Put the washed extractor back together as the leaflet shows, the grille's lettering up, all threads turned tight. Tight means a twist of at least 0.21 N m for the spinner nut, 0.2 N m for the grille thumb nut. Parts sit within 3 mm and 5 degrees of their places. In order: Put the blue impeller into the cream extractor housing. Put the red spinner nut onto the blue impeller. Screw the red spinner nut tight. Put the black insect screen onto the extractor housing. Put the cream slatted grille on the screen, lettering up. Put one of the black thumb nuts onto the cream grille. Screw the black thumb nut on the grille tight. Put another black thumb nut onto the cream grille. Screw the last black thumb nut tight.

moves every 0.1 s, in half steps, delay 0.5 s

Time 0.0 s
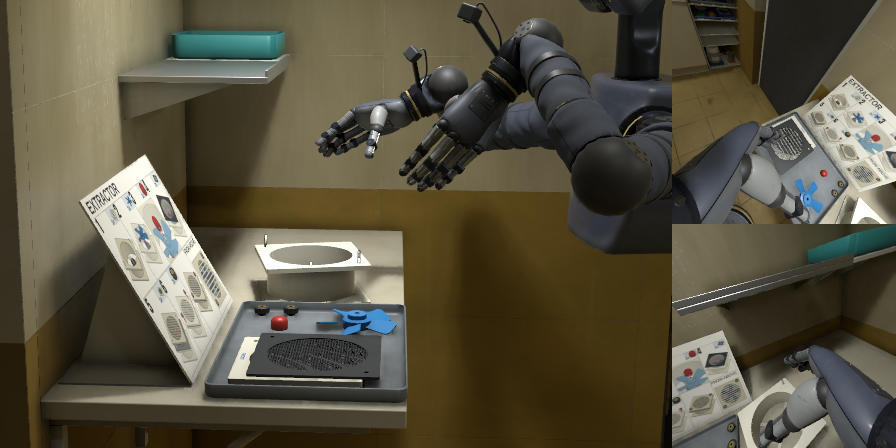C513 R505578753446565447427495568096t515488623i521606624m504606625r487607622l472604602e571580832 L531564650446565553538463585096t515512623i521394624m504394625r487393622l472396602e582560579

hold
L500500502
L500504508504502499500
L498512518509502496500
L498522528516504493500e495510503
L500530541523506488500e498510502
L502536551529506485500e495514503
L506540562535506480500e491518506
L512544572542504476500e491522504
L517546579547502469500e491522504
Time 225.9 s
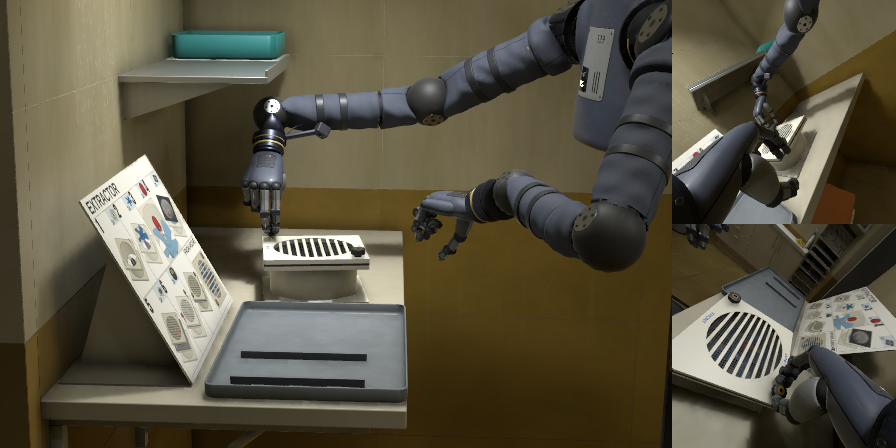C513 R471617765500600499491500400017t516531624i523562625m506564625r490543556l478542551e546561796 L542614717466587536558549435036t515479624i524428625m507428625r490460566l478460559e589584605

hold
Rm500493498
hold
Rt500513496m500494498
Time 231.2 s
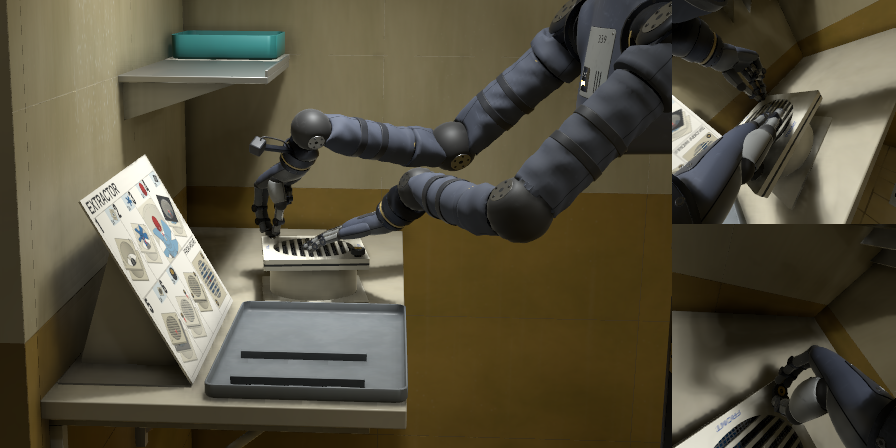C513 R470617764499600499457500590017t514531624i523561625m507564625r490543556l478542551e553580777 L511631737490598518582518446029t555396575i527358598m504346601r482354596l460378585e565583640

R498502500498520498500
R498502498500518498500t503512497i500497499m499494498 Li500500499r499510511
R498502498500512498500t503513496 Lm500504504
Rt503514496i499495498m499493497 Lm501505504
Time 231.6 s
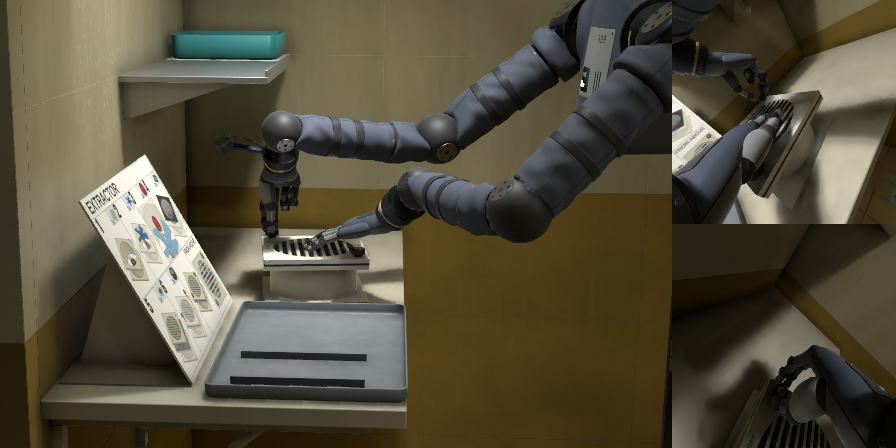C513 R470617764499600501495499600017t515531624i523561625m507564625r490543556l478542551e547575766 L511631737490598518582518446030t555396575i527356597m504346601r482355596l460378585e565583640

Rt503516495i499493498m500491497 Li500498497m501504503
Rt502511497i499495499m500493498 Li500498496m501504504r500511510
R498502500t502509498i499496499m500495498 Li500498496
R498502500498498500500t501503499i499499499m500498499 Li500498495m501503504r500510510
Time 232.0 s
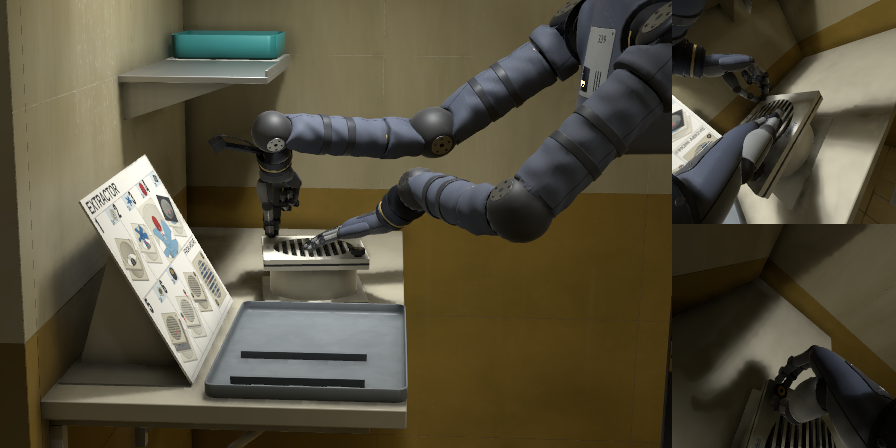C513 R470617764500600501508499600017t516531624i524562625m506564626r490543556l478542551e545571763 L511631737490598518582519446029t555396575i527358599m504346602r482355597l460378585e565583640

R496502499498492500500t500499500i500501500m500501500 Lm501504505
R498500500500478500500t500498500i500502500m500502500 Li500498496
R498496500500460500500t500497500i500503500m500503500e522526541 Li500499500
R498498502500438500500t500496500i500504500m500503500 Li500500502r499510510
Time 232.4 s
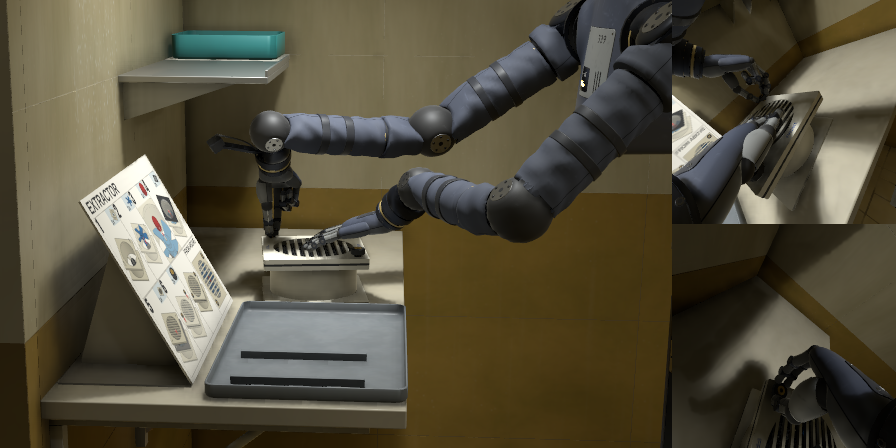C513 R470617764500600501508499600017t516531624i524562625m506564626r490543556l478542551e544571762 L511631737490598518582519446029t555396575i527358599m504347602r482355597l460378585e565583640

R499500504500420500500t500493500i500507500m500506500r500499502l500500502
R502502502500410500500i500505500m500504500r500498506l501498505
R500502502500408500500t499496500r500498504l500499503e547518589
R500502502498408500500i500501500r500498507l501498505
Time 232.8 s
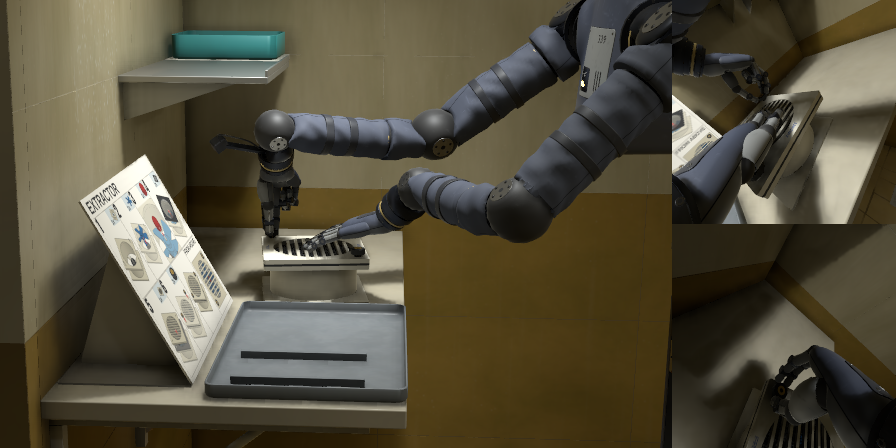C513 R470617764500600500492500600022t516529624i524565625m506567626r490543556l478542551e547575767 L511631737490598518582519446030t555396575i527355594m504346602r483355597l460378585e565583640

R500502502498408500500l500499504 Lr499511510
R500502502498408500500r500499505
R500502502498408500500
R498502502498410500500r500500501l501500501e519468567
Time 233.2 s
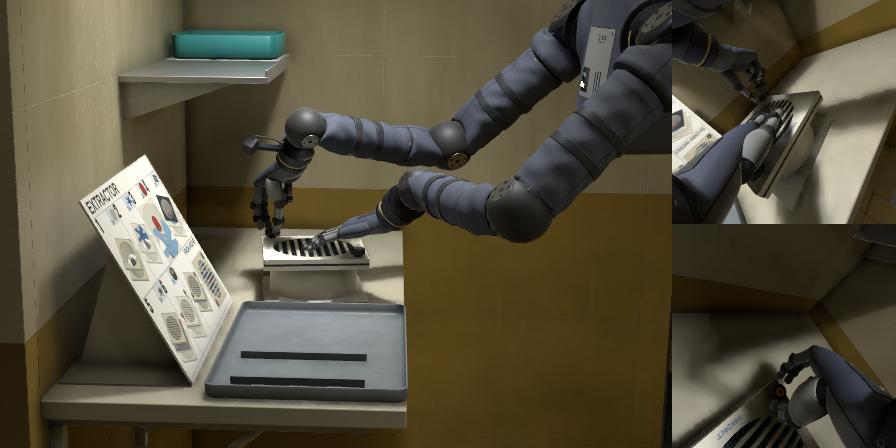C513 R470616764500600501434499575034t516523624i524571625m506572626r490541560l478540555e556581784 L511631737490598518582519446030t555396575i527356597m504347602r482355597l460378585e565583640

R498504502498410500500
R497502504498410502500
R497500504498412502500 Lr500511511
R497500505498414500500
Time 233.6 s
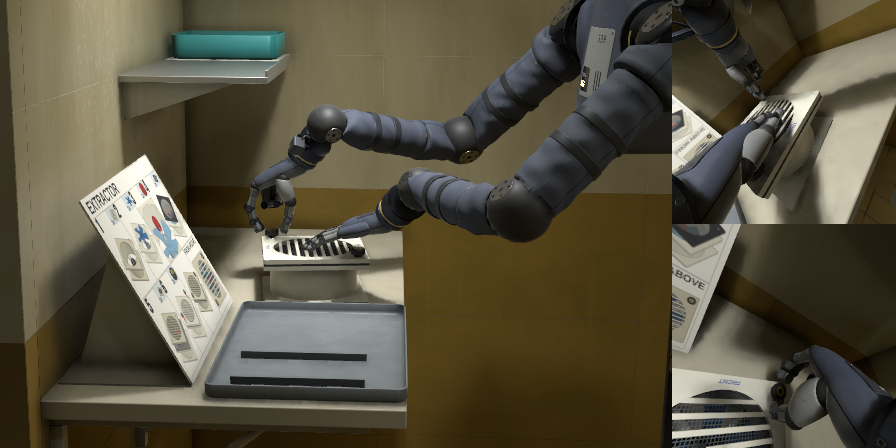C513 R470617764500600501401500517034t515522624i524571625m506572626r490540566l478539559e563579800 L511631737490598518582519446030t555396575i527356597m504347602r482355597l460378585e565583640

R495500503498414500500
R496502501498412500500
R498504500498410500500 Lm501504504
R498506502498418500500
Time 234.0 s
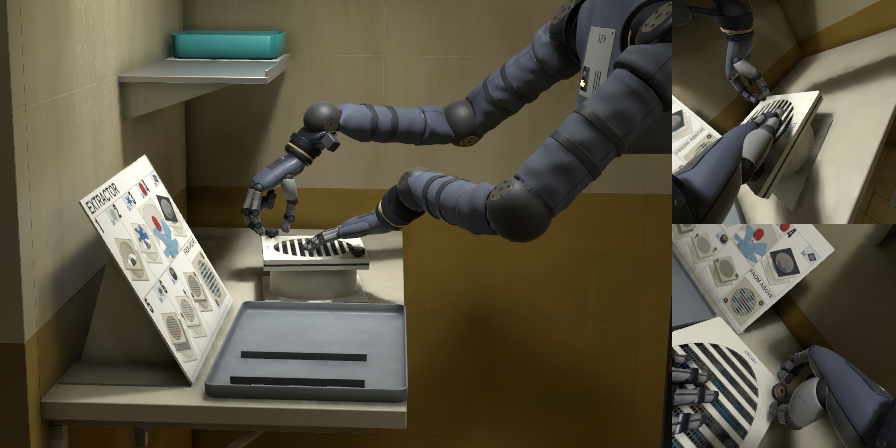C513 R471617764500600501412500452035t515522624i524571625m506572626r490540566l479539559e563572809 L511631737490598518582519446030t555396575i527356597m504347602r482355597l460378585e565583640

R498508502500432500500
R500508500500458500500
R500504500500482500500
hold
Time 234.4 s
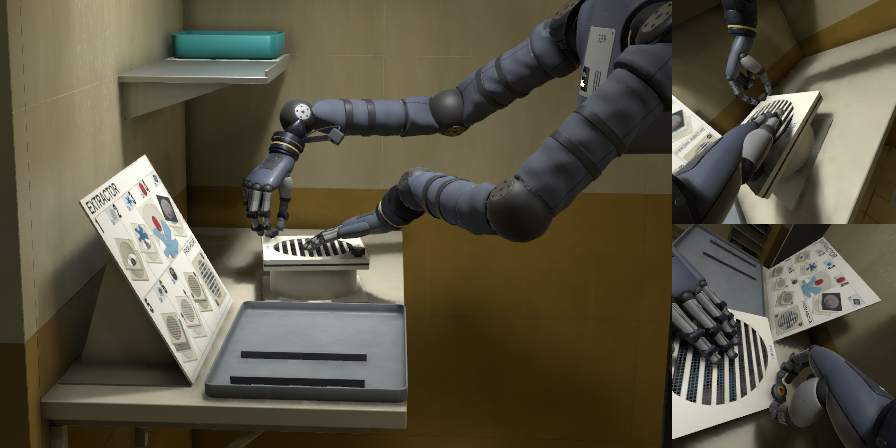C513 R471617764500600500459500409035t515522624i524571625m506572626r490540566l479539559e554566803 L511631737490598518582519446030t555396575i527356597m504347602r482355597l460378585e565583640

hold
hold
hold
hold
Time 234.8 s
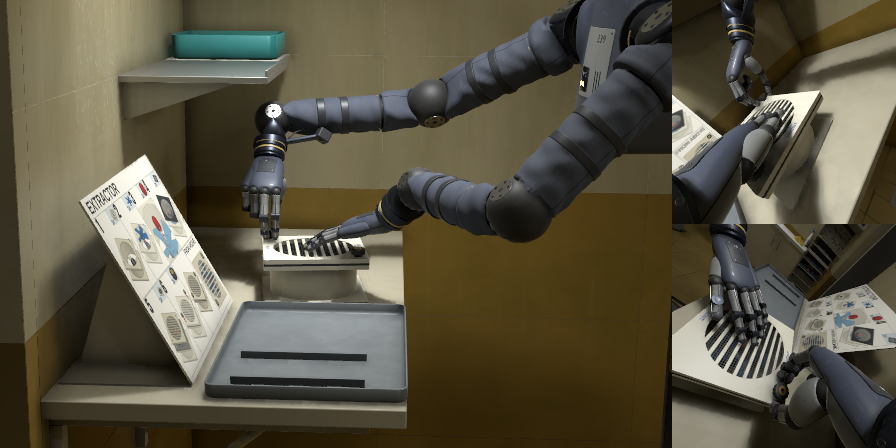C513 R471619764500600499492499400035t515522624i524571625m506572626r490540566l479539559e546562795 L511631737490598518582519446030t555396575i527356597m505347602r483355597l460378585e565583640

R496502501
hold
Lm501503504
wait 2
Rt500505500i500495500m500494500
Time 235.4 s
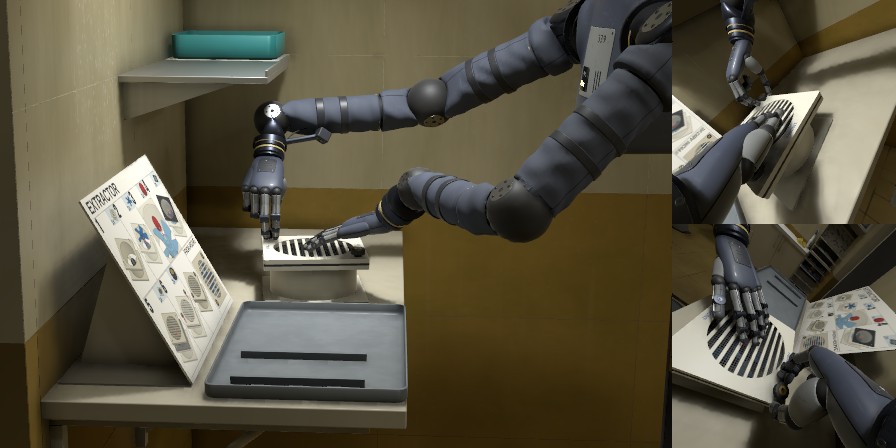C513 R471619765500600500492500400035t515522624i524571625m506572626r490540566l479539559e546562795 L511631737490598518582519446030t555396575i527356597m504347602r482355597l460378585e565583640

hold
Rt500505500i500495500m500494500 Lm501503503
Rt500505500i500495500m500494500
Rt500504500i500495500m500494500
Rt500502500i500495500m500494500 Lm501503504
Rt500499500i500495500m500499499
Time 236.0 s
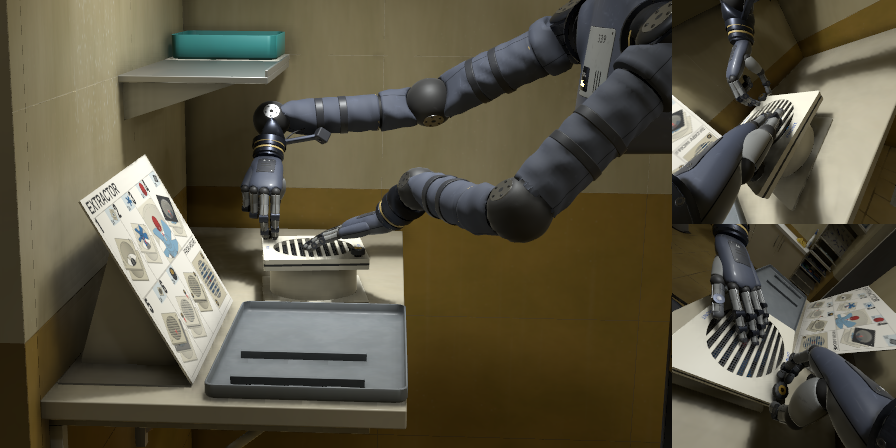C513 R470619764500600500492500400030t515524624i524569625m506569626r490540566l479539559e546561794 L511631737490598518582519446030t555396575i527356597m504346602r482355597l460378585e565583640

Rt500506498i499498499m500496498
Rt501513497i499496499m500494497r500501498l500500498 Lm500504504
Rt501517496i499495498m500492497r500500497 Lm500505505
R498502502500508500500t501513496l500500497
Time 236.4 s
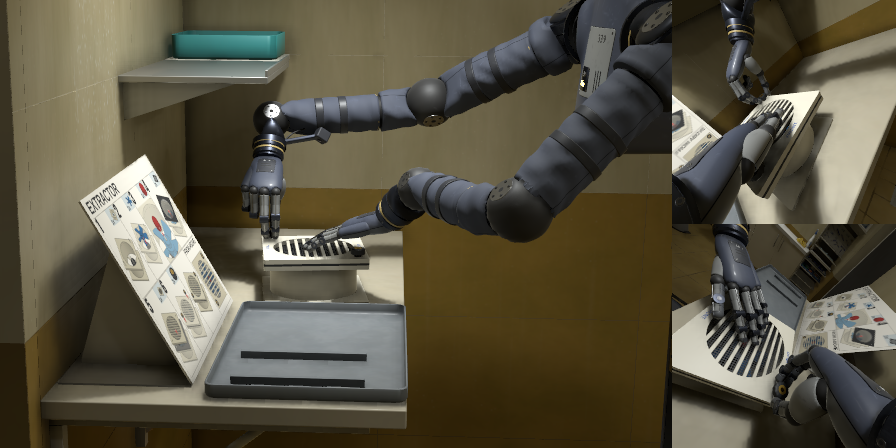C513 R470619764500600500492500400020t515528625i524563626m506563626r490540566l479539559e546561794 L511631737490598518582519446030t555396575i527356597m504347602r482355597l460378585e566583640

R498502500500530500500t501512497r500500497 Lm501503503r499511511
R498502502500556500500r500500497l501501498
R500502502500578500500r500500497l501501498
R500502502500588500500t501514496i499494498m499491497r500500497l501501498
